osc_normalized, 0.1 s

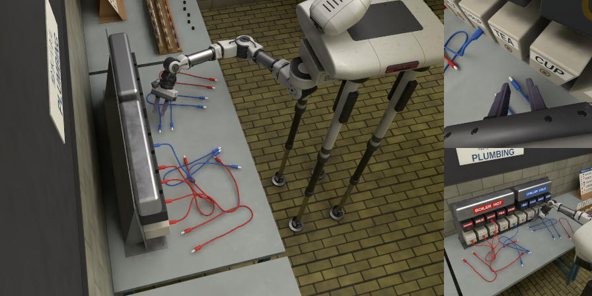R 852 -151 91, 43 48 -77, 76 -65 2, 30. Base. Camera 936 1148 1640, -17 -55 -82, -97 25 3

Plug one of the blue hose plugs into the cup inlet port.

[-0.003, 0.014, -0.047, -0.006, 0.001, 0.062, 0.45, 0.000, 0.000, 0.000]
